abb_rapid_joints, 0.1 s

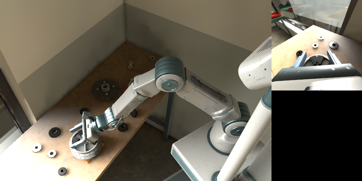R joints -57 43 -3 106 154 30 17, 420 581 98, 31 79 -53, 93 -37 0, 72. Torso joints 520. Camera -252 662 1150, 55 -34 -76, -53 -85 0
MoveAbsJ [-56.8,43.5,-3.1,106.4,154.0,30.2,17.2], vmax, fine, tool0;
g_MoveTo 71.8;
Set_torso [519.7];

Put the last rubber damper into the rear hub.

MoveAbsJ [-62.0,37.6,-8.4,109.5,158.6,25.9,19.3], vmax, fine, tool0;
